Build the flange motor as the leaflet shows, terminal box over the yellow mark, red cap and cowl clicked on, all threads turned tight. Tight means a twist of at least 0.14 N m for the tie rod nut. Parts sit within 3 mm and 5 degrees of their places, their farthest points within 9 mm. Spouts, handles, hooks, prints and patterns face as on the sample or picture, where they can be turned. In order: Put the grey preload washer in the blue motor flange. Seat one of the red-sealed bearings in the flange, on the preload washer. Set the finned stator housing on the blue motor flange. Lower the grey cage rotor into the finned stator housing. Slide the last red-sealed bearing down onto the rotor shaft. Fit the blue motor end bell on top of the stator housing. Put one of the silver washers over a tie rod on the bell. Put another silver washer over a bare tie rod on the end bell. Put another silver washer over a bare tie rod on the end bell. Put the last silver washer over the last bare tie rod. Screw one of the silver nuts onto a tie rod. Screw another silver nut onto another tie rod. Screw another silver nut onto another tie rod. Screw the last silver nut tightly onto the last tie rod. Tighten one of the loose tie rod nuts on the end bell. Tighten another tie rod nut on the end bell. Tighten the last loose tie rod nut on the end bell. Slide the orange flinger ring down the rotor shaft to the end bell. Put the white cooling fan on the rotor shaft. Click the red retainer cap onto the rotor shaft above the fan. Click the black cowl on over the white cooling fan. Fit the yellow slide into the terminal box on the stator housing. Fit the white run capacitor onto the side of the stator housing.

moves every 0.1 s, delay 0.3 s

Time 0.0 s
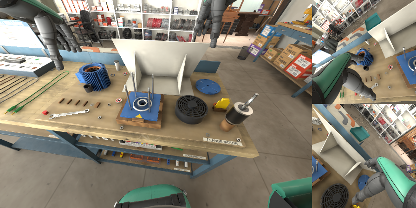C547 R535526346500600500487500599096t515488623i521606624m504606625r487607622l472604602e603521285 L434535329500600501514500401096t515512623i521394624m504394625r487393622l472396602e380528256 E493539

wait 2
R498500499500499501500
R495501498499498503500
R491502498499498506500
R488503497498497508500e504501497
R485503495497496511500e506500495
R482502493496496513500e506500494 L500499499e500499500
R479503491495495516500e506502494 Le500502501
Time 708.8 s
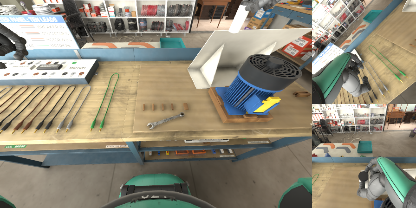C551 R560518347440579513521499598014t517526607i517565608m506545563r490543556l478542551e622523252 L413536307500600500486500401012t517473606i518433608m506457574r490460566l478461559e369534225 E498543

R549501474499490500500t499512495
R554501486500490500500
R556500497500490500500
R556501505499491500500
R555503509499492500500
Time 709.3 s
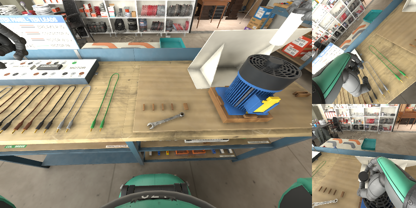C551 R580518327439579503504500600014t517526607i517565608m506545563r490543556l478542551e626532234 L413536307500600500486500401012t517473606i518433608m506457574r490460566l478461559e369534225 E498543

R550508510500492500500
R542512509500492500500
R532517507500495499500
R524522506500497499500
R518533504
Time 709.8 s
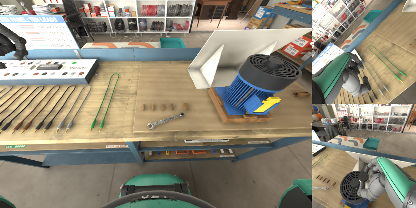C551 R609520328438578493488500599014t516526607i517566608m506545563r490543556l478542551e625529240 L413536307500600500486500401012t517473606i518433608m506457574r490460566l478461559e369534225 E498543

R513544502
R508551501
R502552500
R497545500
R493536500
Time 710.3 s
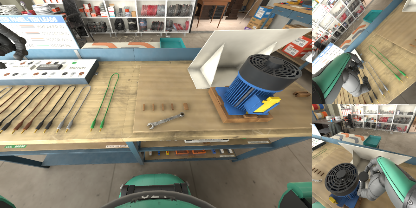C551 R621538331439579489482500598014t516526607i517566608m506545563r490543556l478542551e625531240 L413536307500600500486500401012t517473606i518433608m506457574r490460566l478461559e369534225 E498543

R491523500
R491512499
R494504499
hold
hold
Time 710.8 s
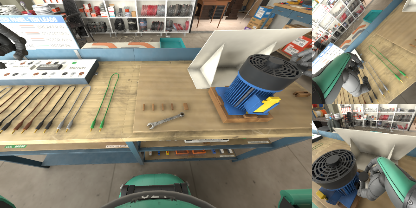C551 R619557331439579489482500598014t516526607i517566608m506545563r490543556l478542551e626533235 L413536307500600500486500401012t517473606i518433608m506457574r490460566l478461559e369534225 E498543

R500500500
hold
R497502499499500501500
R495504499
R494506498499500502500
R494507498499500503500
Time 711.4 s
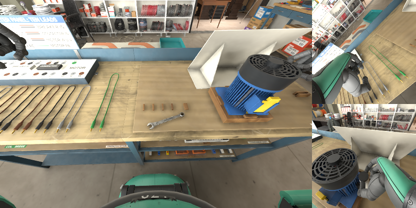C551 R617558331439578489482500598014t516526607i517566608m506545563r490543556l478542551e626533234 L413536307500600500486500401012t517473606i518433608m506457574r490460566l478461559e369534225 E498543

R495507499499500502500
R498506500
R499504500
R500501500
hold
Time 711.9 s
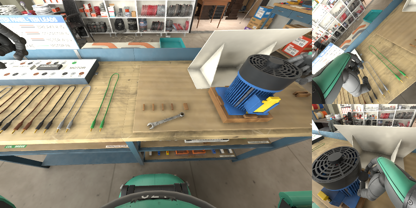C551 R615561330437576487482502598014t516526607i517566608m506545563r490543556l478542551e626534233 L413536307500600500486500401012t517473606i518433608m506457574r490460566l478461559e369534225 E498543

hold
R500501500
R500503500
R500505499
R500505499
R500504500
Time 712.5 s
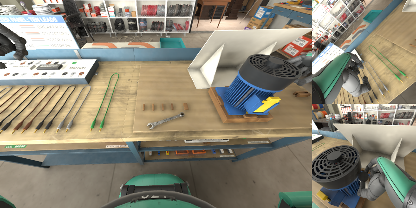C551 R615562330437576487482502598014t516526607i517566608m506545563r490543556l478542551e626534233 L413536307500600500486500401012t517473606i518433608m506457574r490460566l478461559e369534225 E498543

R500504500
hold
hold
hold
R500503500
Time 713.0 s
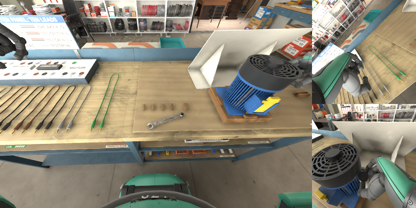C551 R615565330437576487482502598014t516526607i517566608m506545563r490543556l478542551e626534233 L413536307500600500486500401012t517473606i518433608m506457574r490460566l478461559e369534225 E498543

R500507500
R500510500
R500511500
R500509500
R500507500
hold
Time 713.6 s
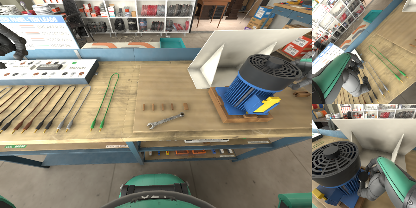C551 R615568330437576487482502598014t516526607i517566608m506545563r490543556l478542551e626534233 L413536307500600500486500401012t517473606i518433608m506457574r490460566l478461559e369534225 E498543

hold
hold
R500505500t501514494i503484492
R500507500t502523489i505477486r500499501l501500501
R500508499t502526486i506474483
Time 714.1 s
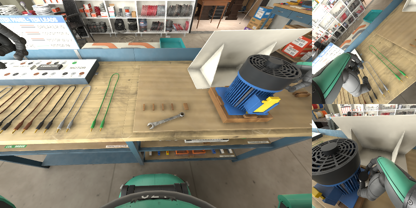C551 R615570330436576488482501598014t517526607i517566608m506545563r490543556l478542551e626534233 L413536307500600500486500401012t517473606i518433608m506457574r490460566l478461559e369534225 E498543

R500508499t502527486
Rr500501499
Rt501527486l500500499
hold
hold
